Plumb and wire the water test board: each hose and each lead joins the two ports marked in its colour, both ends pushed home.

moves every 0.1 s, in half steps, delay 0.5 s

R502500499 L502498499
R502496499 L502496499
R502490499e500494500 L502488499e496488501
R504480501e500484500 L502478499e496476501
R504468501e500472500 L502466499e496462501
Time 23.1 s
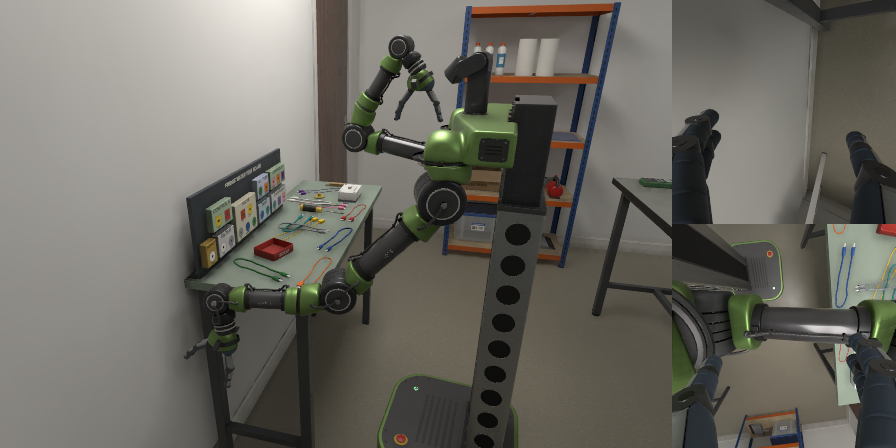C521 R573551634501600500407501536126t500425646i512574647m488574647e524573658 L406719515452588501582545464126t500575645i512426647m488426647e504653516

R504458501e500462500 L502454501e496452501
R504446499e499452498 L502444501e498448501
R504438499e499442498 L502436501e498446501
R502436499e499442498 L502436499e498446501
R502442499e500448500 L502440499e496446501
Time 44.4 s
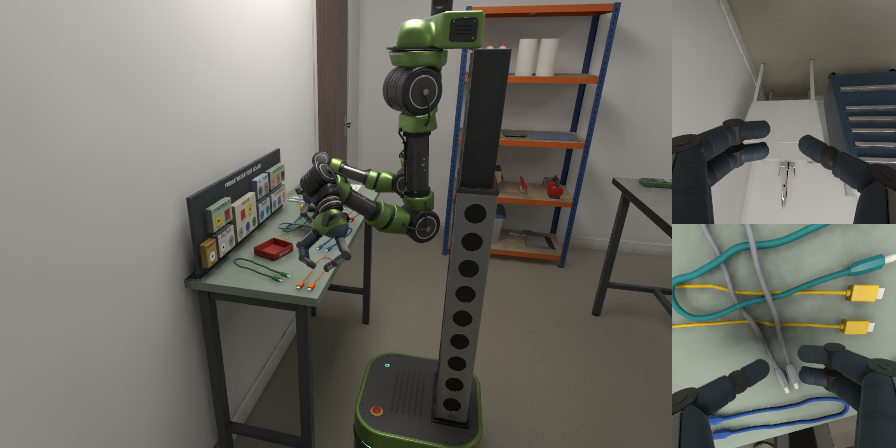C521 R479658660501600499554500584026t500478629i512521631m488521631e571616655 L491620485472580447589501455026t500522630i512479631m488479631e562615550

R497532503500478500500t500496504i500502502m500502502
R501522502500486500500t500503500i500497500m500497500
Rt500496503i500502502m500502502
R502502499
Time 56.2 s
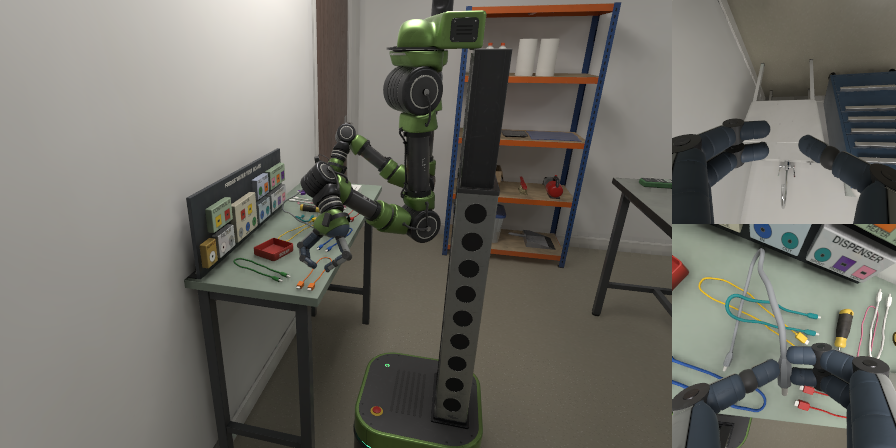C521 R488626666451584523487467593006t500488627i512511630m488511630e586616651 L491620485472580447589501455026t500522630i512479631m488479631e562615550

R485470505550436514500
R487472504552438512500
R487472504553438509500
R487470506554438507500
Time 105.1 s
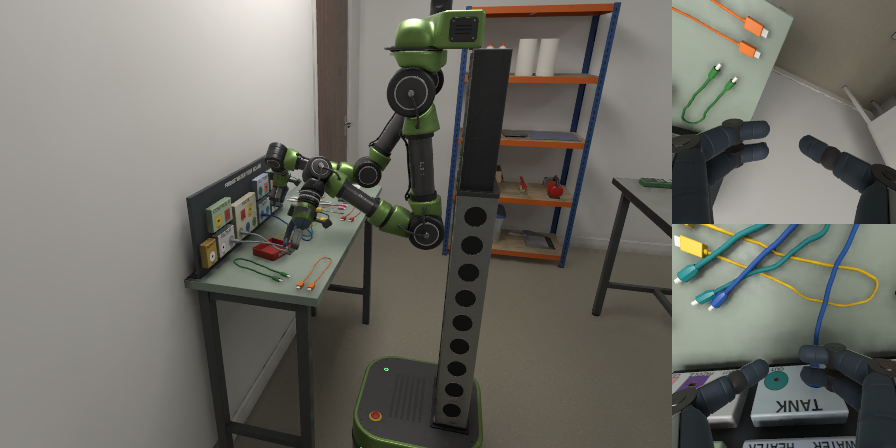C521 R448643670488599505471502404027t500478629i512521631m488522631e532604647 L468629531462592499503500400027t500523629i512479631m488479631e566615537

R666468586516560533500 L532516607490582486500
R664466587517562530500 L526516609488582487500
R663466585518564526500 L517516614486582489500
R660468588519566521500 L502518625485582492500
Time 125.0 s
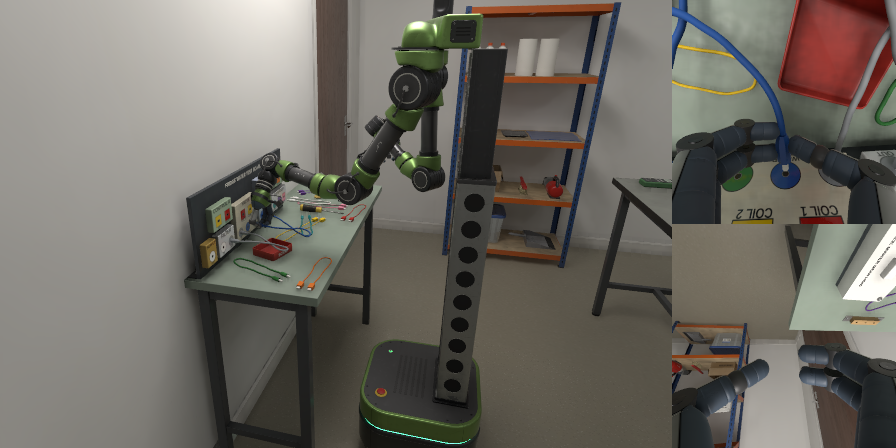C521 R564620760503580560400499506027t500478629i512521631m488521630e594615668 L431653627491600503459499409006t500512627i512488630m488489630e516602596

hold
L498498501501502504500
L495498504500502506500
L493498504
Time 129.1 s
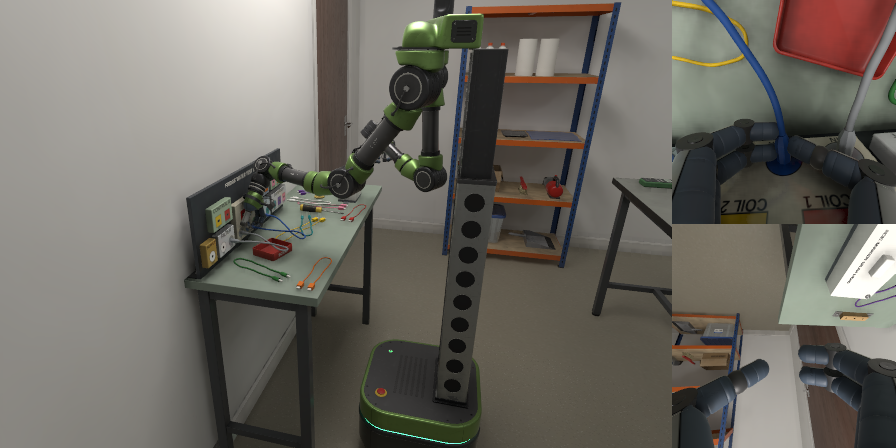C521 R553622762499571570400498501027t500478629i512521631m488521630e595616669 L423654629488599503458497409010t500514627i512486630m488486630e511598599

R436512440489518581500 L560446415499478498500t500499500
R451508448478524580500 L575454381502462499500
R459506454471528578500 L586460361502452501500
R466506458466532573500 L593466351504450513500
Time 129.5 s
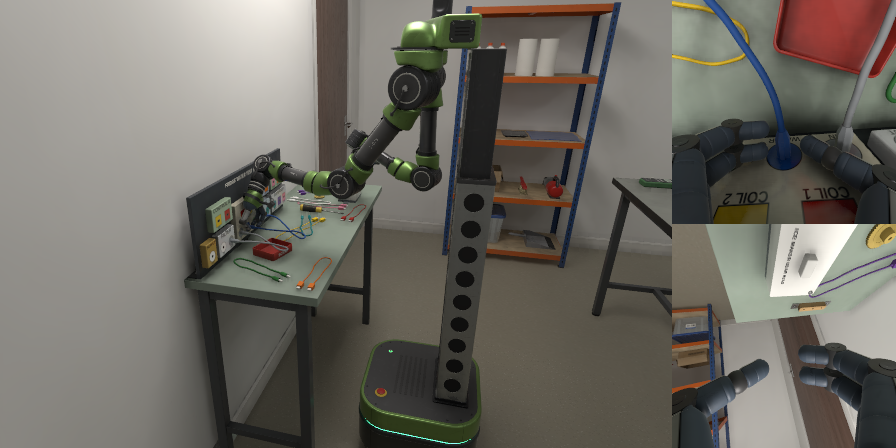C521 R530626759483558579403474498027t500478629i512521631m488521630e594616672 L424651629488599503458497409028t500523629i512478630m488478630e512599598

R471504461460536568500 L596468348504452528500
R476502463454538564500 L600468345503452537500
R480502466451540561500 L602466344501450539500
R480502466448542555500 L600466345501446539500
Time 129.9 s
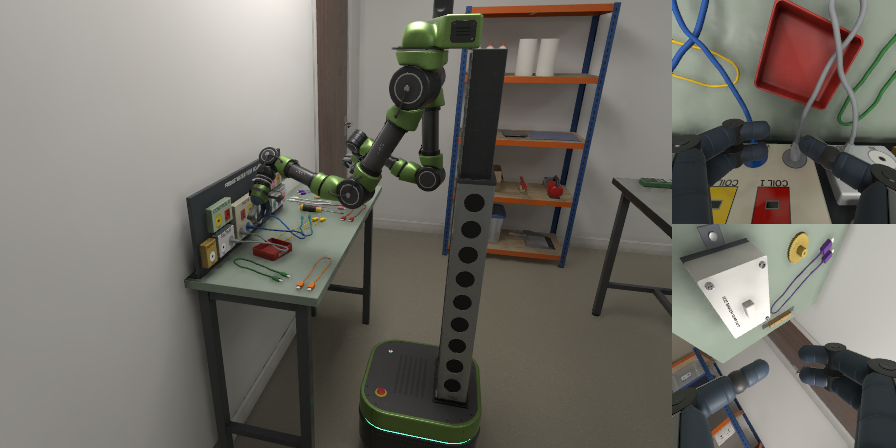C521 R520628750467553578426434514027t500478629i512521631m488521630e597615671 L435642611487599502476498403026t500522629i512479630m488479630e522607589

R481504466444542550500 L598468345501442537500
R481502464440542545500 L598468345500438535500
R485502463437542542500 L598468345498434534500
R487502458433542535500 L595468344497434530500
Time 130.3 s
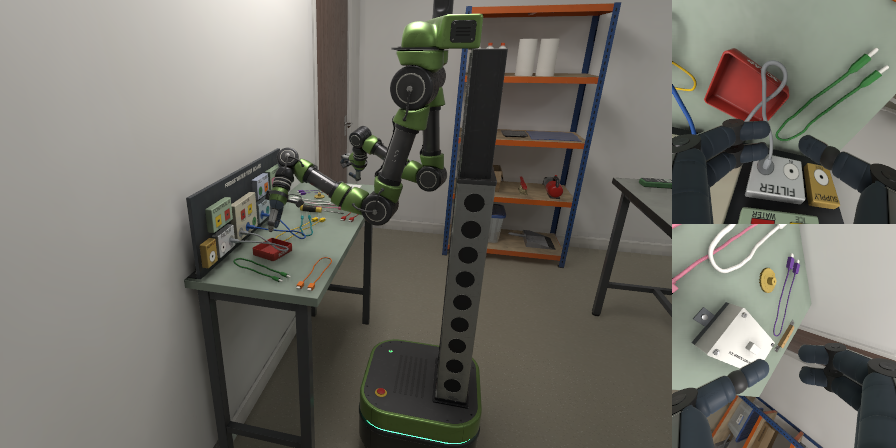C521 R515629744462557573458420542027t500478629i512521631m488521630e598615670 L449638588471596499501499400026t500522629i512479630m488479630e537613578

R491504455429540528500 L591468345493434525500
R492504446425538520500 L589466344489434518500
R496506439422534513500 L587466344487436512500
R501508420421532503500 L586470355486442502500
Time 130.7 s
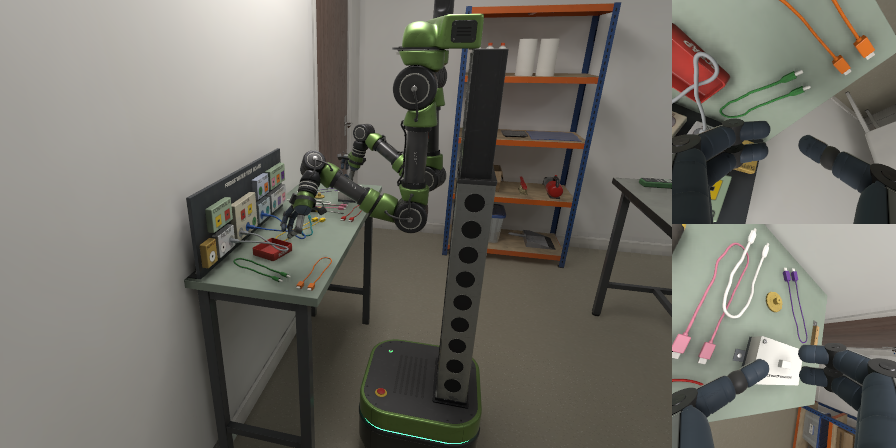C521 R511630737461570560500435576027t500478629i512521631m488521630e595616670 L468631558452586485538505408026t500522629i512479630m488479630e566616568

R505512405422530492500 L582472369488448495500
R500514387430524477500 L569476396495456489500
R488518376443518463500 L552482422500462487500
R459522377461512447500 L532490453
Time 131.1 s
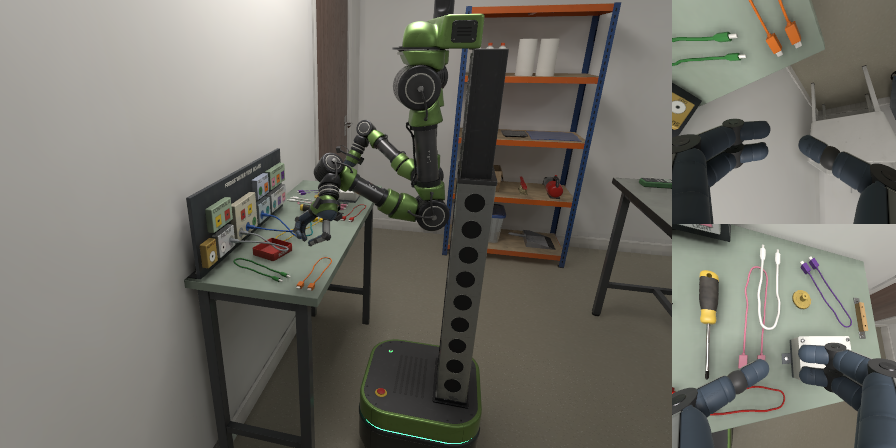C521 R510631727462586534527475593027t500478629i512521631m488521630e592616671 L483625531451579462569508428026t500522629i512479630m488479630e576614571

R428526380478510442500 L514496477501486496500
R410526387491520455500
R408524396499532475500 L502500499499498498500
R422518413504536493500
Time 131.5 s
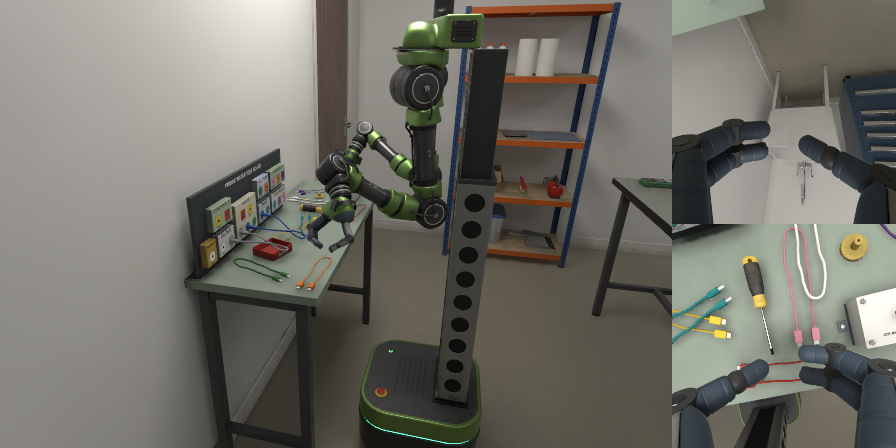C521 R510633711472596504540507591027t500478629i512521631m488521630e592616672 L495621514465579449585504447026t500522629i512479630m488479630e574615574

R442512432505530503500
R465508460504518505500
hold
hold
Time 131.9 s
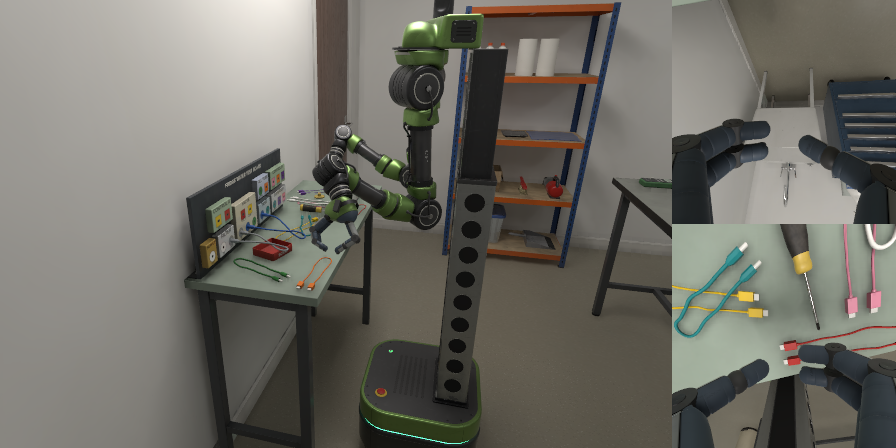C521 R497638689503600493553504584027t500478629i512521631m488521630e579616679 L497620509472580447589501455026t500522629i512479630m488479630e569615574

hold
hold
R502498499 L502498499
B500502500
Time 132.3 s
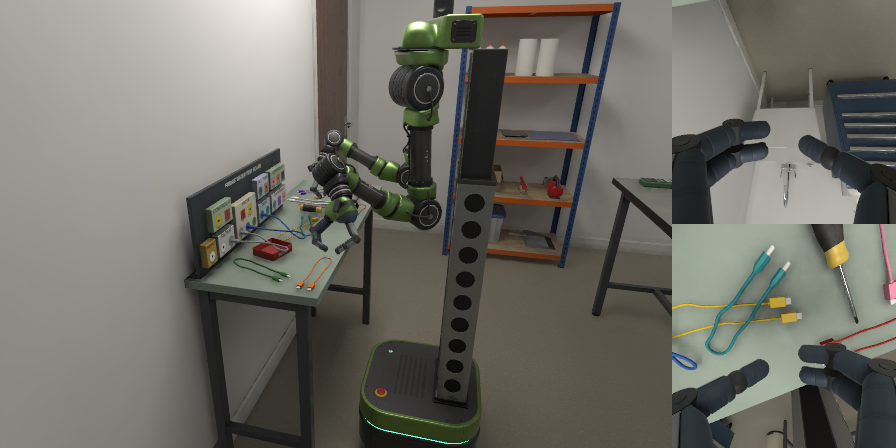C521 R489640680502600495564503577027t500478629i512521631m488521630e578616679 L497620509472580447589501454026t500522629i512479630m488479630e569615574

B500507500
B500515500
B500524500
B500532500
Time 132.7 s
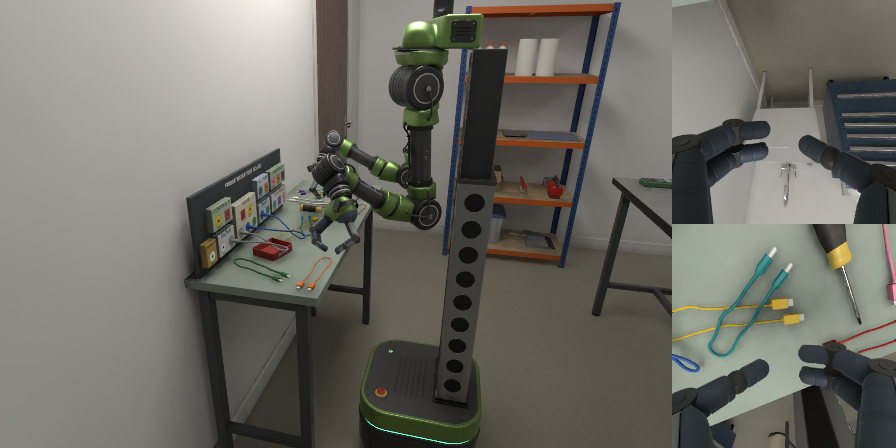C521 R489641680501600495564503577027t500478629i512521631m488521630e578616679 L497620509472580447589500454026t500522629i512479630m488479630e569615574

B500539501
B500545501
B500550501
B500555500
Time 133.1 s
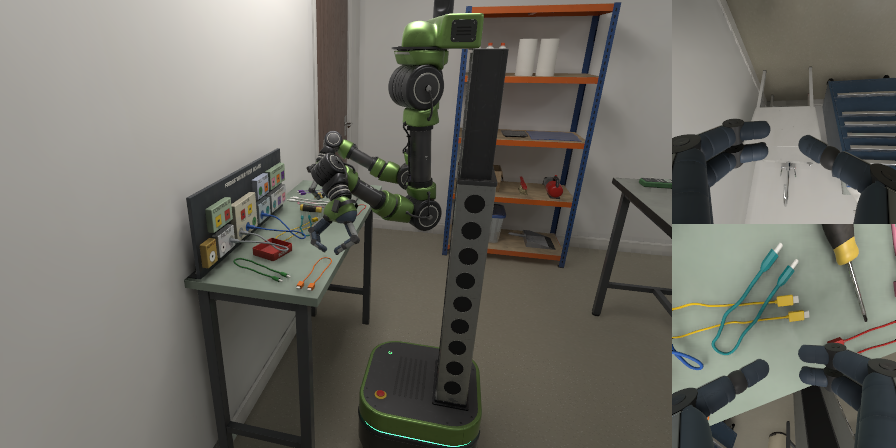C521 R487641675501600494564504577027t500478629i512521631m488521630e576616673 L496620505472580446589500454026t500522629i512479630m488479630e567615568

B500559500
B500562501
B499565501
B499567501
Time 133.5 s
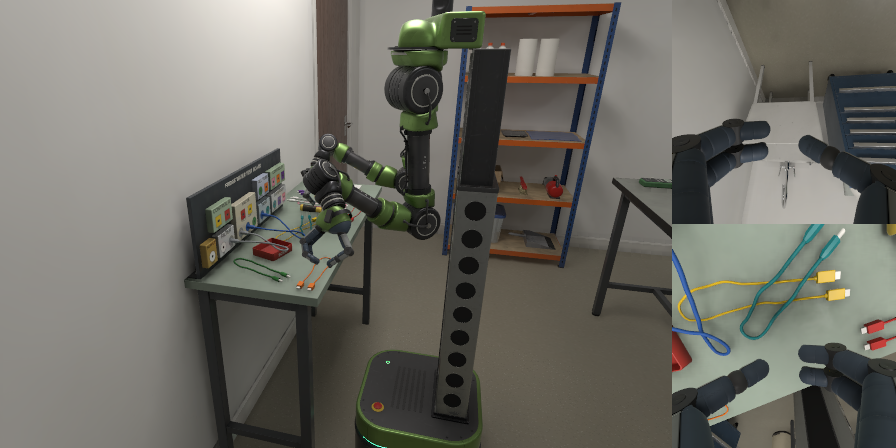C521 R482640655501600495564503577027t500478629i512521631m488521630e571616654 L491620485472580447589501455026t500522629i512479630m488479630e562615549

B500567501
B500566501
B500564500
B500561500
